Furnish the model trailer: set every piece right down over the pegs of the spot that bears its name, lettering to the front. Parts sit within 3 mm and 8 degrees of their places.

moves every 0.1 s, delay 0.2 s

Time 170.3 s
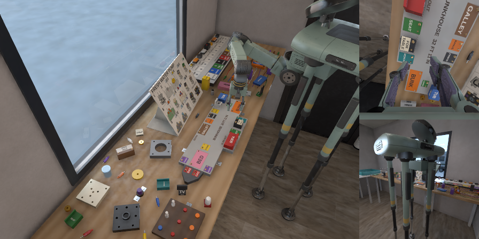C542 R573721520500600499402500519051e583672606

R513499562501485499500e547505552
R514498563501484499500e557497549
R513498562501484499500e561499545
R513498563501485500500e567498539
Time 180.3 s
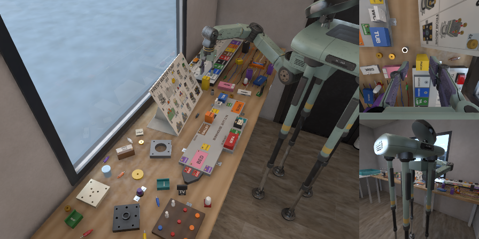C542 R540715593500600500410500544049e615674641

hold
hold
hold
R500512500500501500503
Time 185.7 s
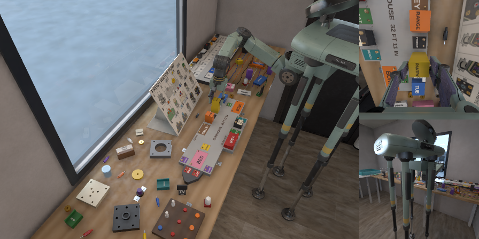C542 R550726536500600500410500544049e590670617

R500486500
R500473502500501500500
R504468508500503500500
R508470519500506500500
R515477535500511500500
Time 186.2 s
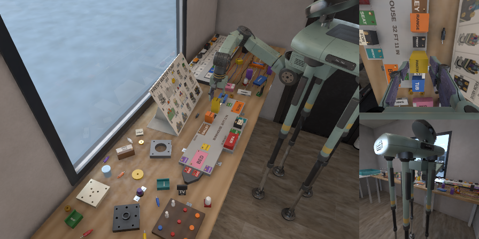C542 R550720536500600500410500545049e591668616

R522486549500517500500
R525493557500522499500
R526497558500525499500
R526499558500528499500
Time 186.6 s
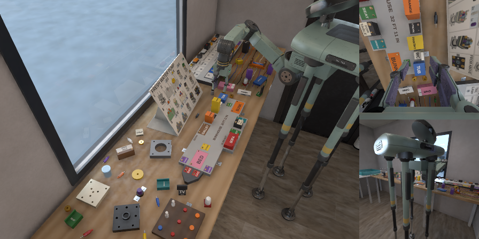C542 R556710550499600500419500559049e603663627

R526500559500531499500e558502529
R526501559500533499500e559503524
R526501559501534499500e561502519
R526501558501535499500
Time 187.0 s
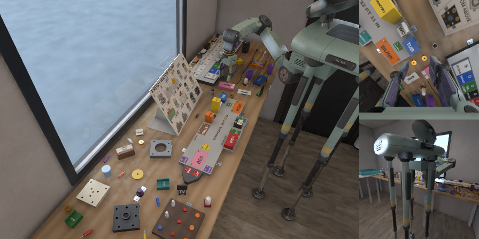C542 R567709576500600499449501586049e627662642

R526501559501536500500
R525501559500537500500
R526500559500539499500
R526500559501540499500
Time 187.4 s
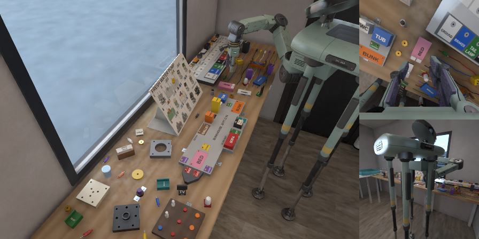C542 R578709601499600500500500600049e654663648

R525501558501539499500
R526501560501540500500
R526500560501540500500
R525500558500538500500e525504494
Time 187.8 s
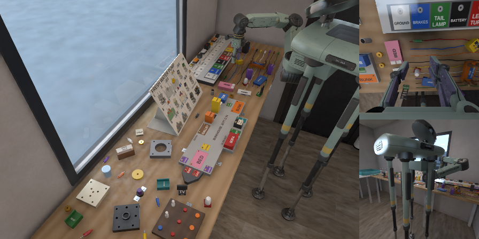C542 R589710627500600499555501583049e676663646

R525501558500537499500e518514500
R525501559501537499500e515510499
R525501559501537499500
R525500558501535500500
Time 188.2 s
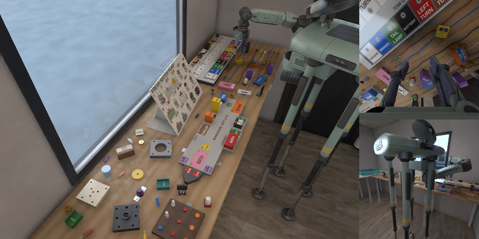C542 R600710653500600499592501539049e688665644

R526501559501533500500
R525501559501531500500
R525501559501530499500
R525502560501528499500
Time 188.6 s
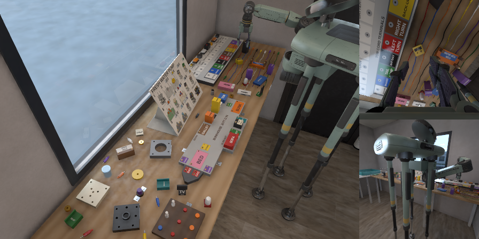C542 R611710678499600499599500486049e692665642

R525504560501525500500
R522509555502520500500
R520514549502517499500
R512519533501510499500
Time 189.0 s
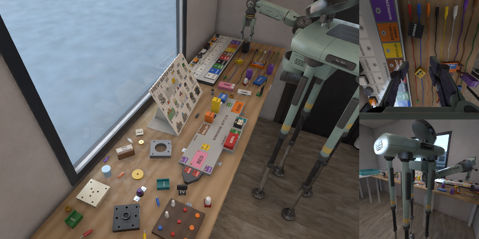C542 R622711704499600499585500447049e688666645

R505521517501505500500
R501514506
hold
hold
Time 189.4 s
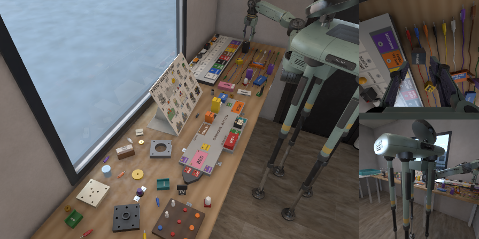C542 R628718719500600499574500433049e682671648

hold
R499500500
hold
R499500500
R499500500
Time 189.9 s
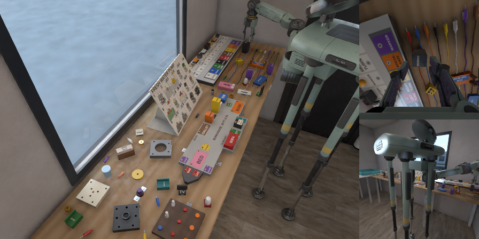C542 R628719719500600500574500433049e683672648

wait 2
R501512500500500500503
R501524499
R501528500
R500524500
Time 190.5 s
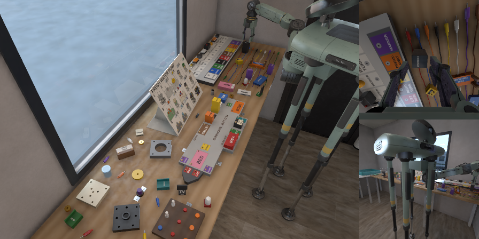C542 R628723719500600500574500433052e683672648

R500513500500499500500
R500504500
hold
R500500500500500500481
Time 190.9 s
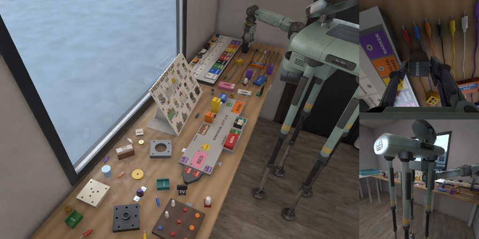C542 R628731719500600500574500433052e685677649

hold
hold
hold
hold
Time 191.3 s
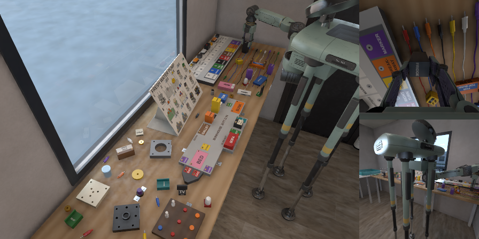C542 R628731719500600500574500433042e685677649

hold
hold
hold
R500487500
R499472499
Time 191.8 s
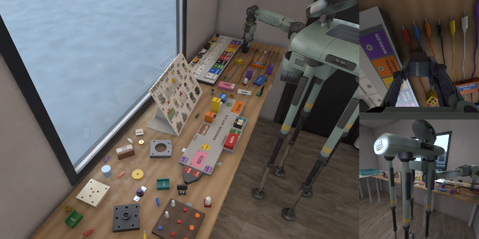C542 R628731719500600500574500433041e685677649

R498461496
R496459491500498500500
R489466476500493500500
R482475459500487500500
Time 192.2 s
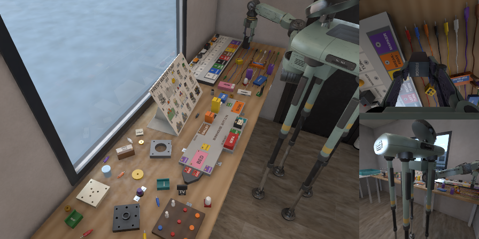C542 R628719718500600500575500433041e684672648

R477484448500482500500e517490489
R475489443499478500500
R474493442498476500500
R474494441499474500500
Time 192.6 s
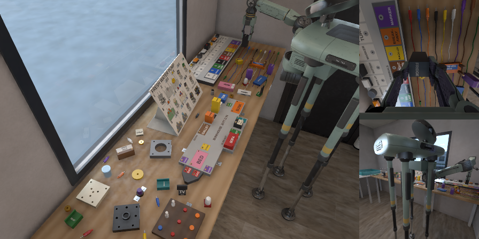C542 R620709700500600502587501451041e688665644

R474495441499471500500
R474496441499470500500
R473496441499468500500
R473495441499467500500
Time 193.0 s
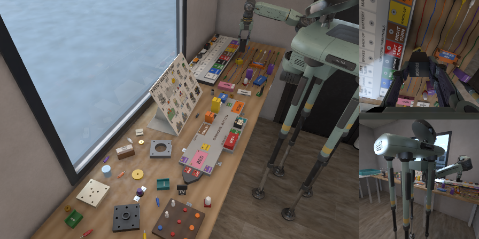C542 R609706674500600501599500489041e692662641

R474495441499465500500
R474496441499464500500e478504510
R474496441499464500500e471505512
R472495440499463500500e466502511
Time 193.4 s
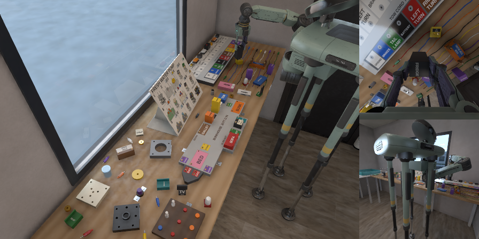C542 R598704649500600501592500538041e687662642

R473495441499463500500
R474496442499463500500
R474496441499462500500
R473495440499462500500
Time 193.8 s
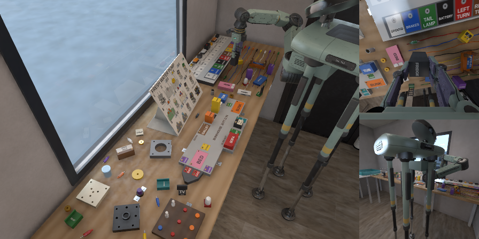C542 R587702623500600501558499581041e673662646

R473495440499463500500
R473495440499464500500
R473495441499465500500
R473495441499465501500
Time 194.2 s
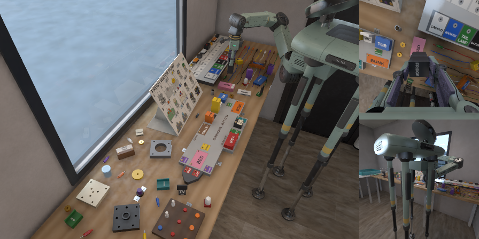C542 R576700597500600500507500600041e651661647

R474495442499468501500
R473495441499468500500e440499472
R473495442500470500500e442501467
R473495441500472501500
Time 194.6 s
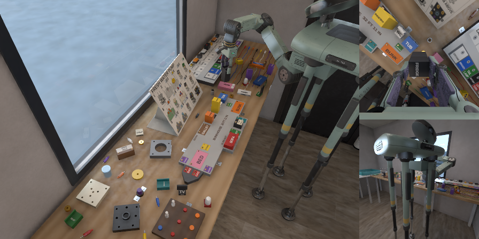C542 R565698571501600500457500590041e625659639

R474496441499474501500
R473498441499476501500
R473502443499479501500
R475508447499482501500
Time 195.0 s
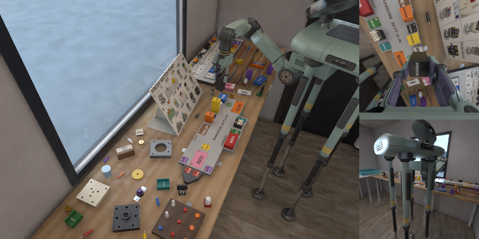C542 R554696546501600500424501565041e602658622

R482519462500488501500
R489531478500494501500
R494543492
R498550499
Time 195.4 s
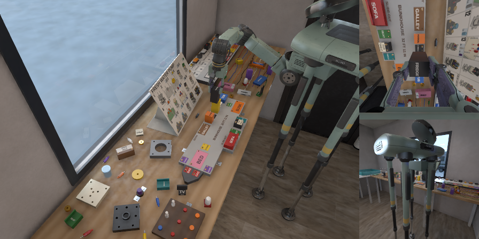C542 R545701526500600501411500545041e587660604

R500542501
R500530501
R500514501
hold
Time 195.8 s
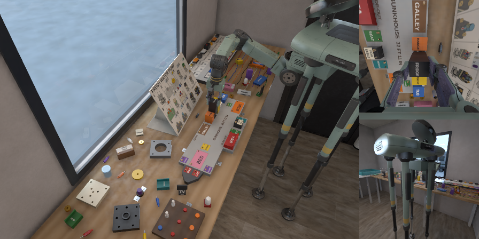C542 R545720525500600500411500545041e584669605

R500500500
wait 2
R500501501
R500502501
R500504500
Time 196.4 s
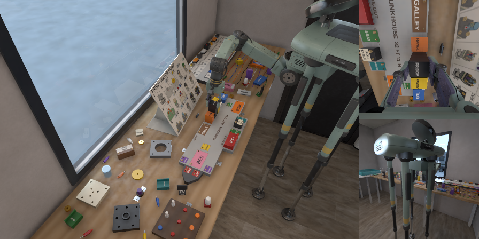C542 R545723525500600500411500545041e583670606

R500505500500499500500
R500505500
R500505500
R500504500
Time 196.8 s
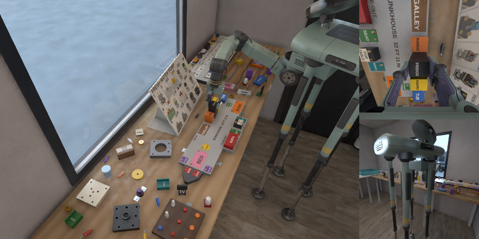C542 R545724525500600500410500544041e583671606

hold
hold
R500500500500500500510
R500500500500500500508
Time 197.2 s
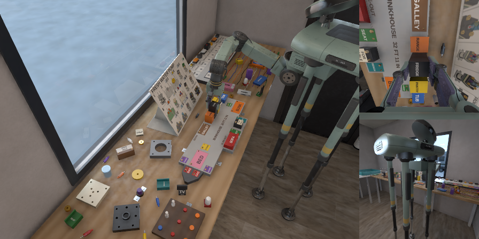C542 R545726525500600500410500544041e583672606

hold
hold
hold
hold
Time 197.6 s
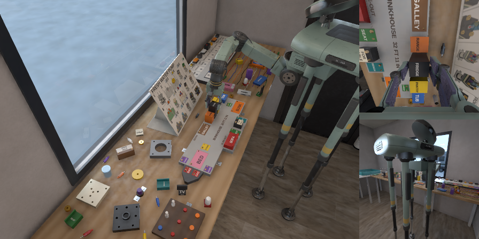C542 R545726525500600500410500544049e583672606

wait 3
R501500500
hold
R500500500
hold
R500499500
R500489500
R500475501
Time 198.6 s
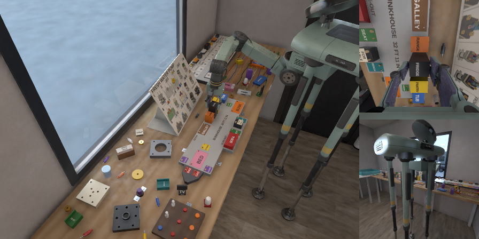C542 R545726525500600500410500544049e583672606

R504469508
R509471519500499500500
R516479537500496500500
R522489552500494500500
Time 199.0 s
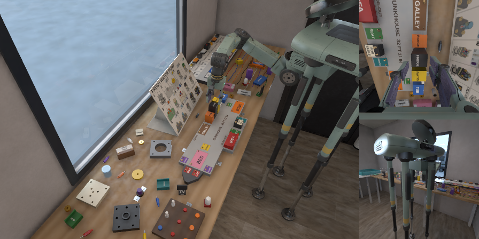C542 R546716527500600500410500544049e585668607

R525498559500493499500e535512550
R527503562500492499500
R527505561500492499500
R527506562501491499500e551514543
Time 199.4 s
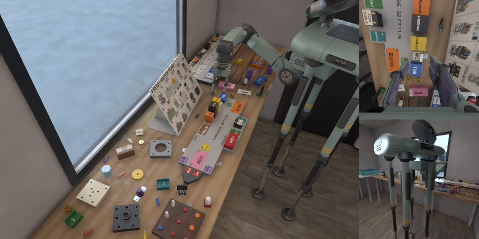C542 R555711550500600499407500536049e597668624

R527506563501490499500e558506537
R527506562500489499500e562503531
R527506562500489499500e565503526
R527506562501489499500e568498519
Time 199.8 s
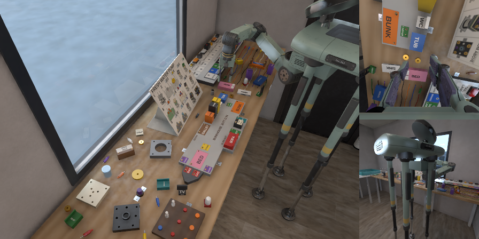C542 R566714576500600500403500523049e619674643

R527506561501488500500e566499512
R527506562501488500500e565499506
R526506562500489499500e559504503
R527505562500489499500e555502498
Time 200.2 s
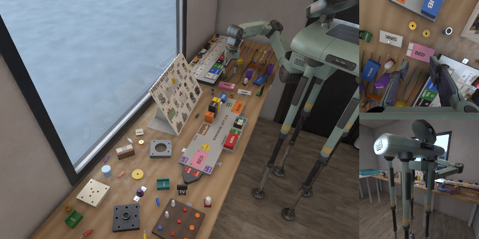C542 R578716603499600499400499505049e648674652

R527505561501489500500e550503495
R526505560501489500500e545498491
R526506561501490500500e538503492
R526506562501491500500e533498490
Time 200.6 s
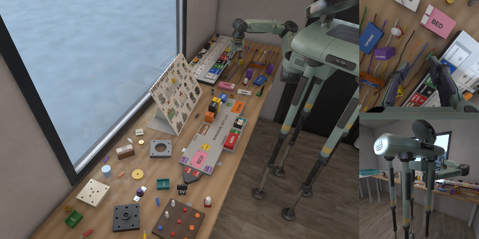C542 R589718630500600499401499489049e673676652

R526507560501491499500e526498491
R526508561501492499500e521505494
R525512558501493500500
R523517554501494500500
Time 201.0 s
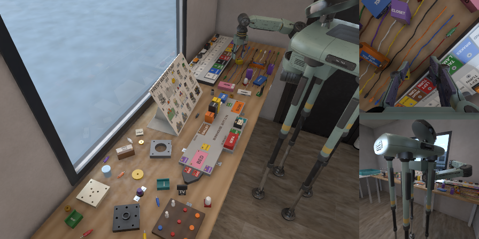C542 R600721656500600499403500475049e688676648

R516521538
R507523520501498500500
R502516508
hold
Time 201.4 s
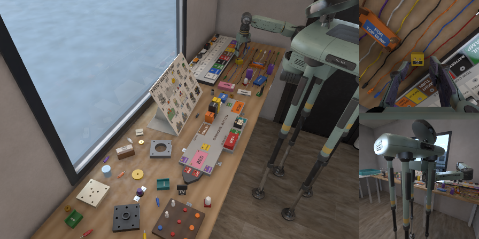C542 R609729676500600499405500469049e693682648

hold
R499500499
hold
hold
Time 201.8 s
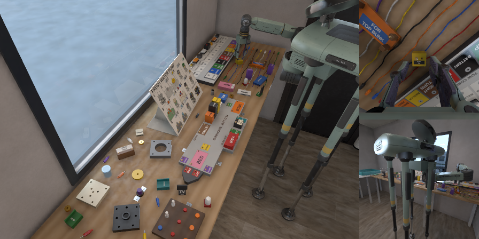C542 R609732677500600500405500468049e693684648

R500513500
R500526500
R500529500
R500524500500501500500
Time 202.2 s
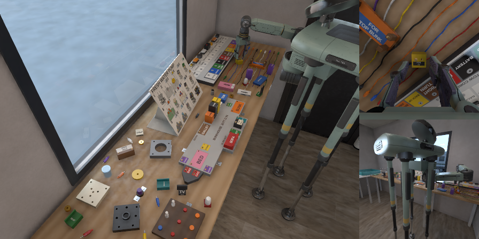C542 R609735677500600500405500468049e694685648

R500514500
R500505500500500500500
hold
R500499500500500500482
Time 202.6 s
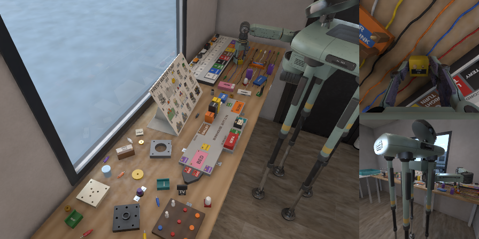C542 R609744677500600500405500469049e694690649

hold
hold
hold
hold
hold
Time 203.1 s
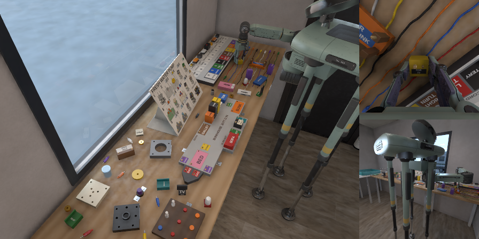C542 R609744677500600500405500468040e694690649

hold
R500500500500500500490
hold
hold
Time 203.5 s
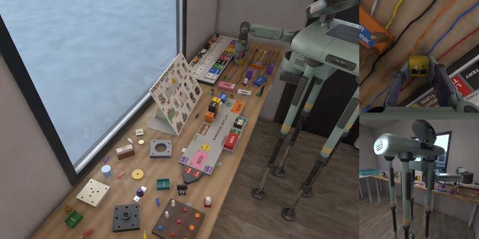C542 R609744677500600500405500468039e694690649

hold
hold
R500486500
R500471499
R500462495
